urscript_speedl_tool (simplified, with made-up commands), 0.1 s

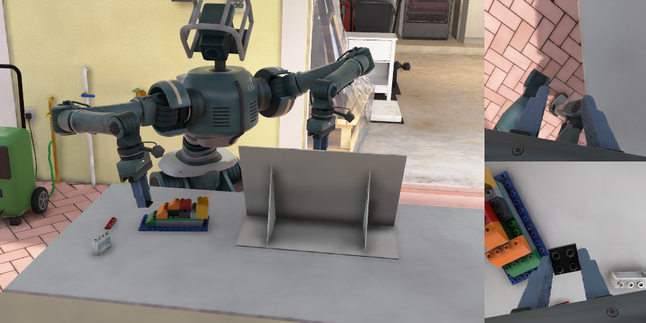R -257 627 1484, 20 98 -5, -23 0 -97, 31. L 249 608 1811, -1 100 0, -51 0 -86, 40. Base. Camera 737, 0 33 94, 100 -1 0

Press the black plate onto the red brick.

right: speedl(in_tool([0.155, -0.192, 0.036, 0.09, 0.02, -0.35]), a=5)
right: rq_move(255)
left: speedl(in_tool([0.000, 0.000, 0.000, 0.00, 0.00, 0.00]), a=5)
left: rq_move(163)
set_base([0.000, 0.000, 0.00])
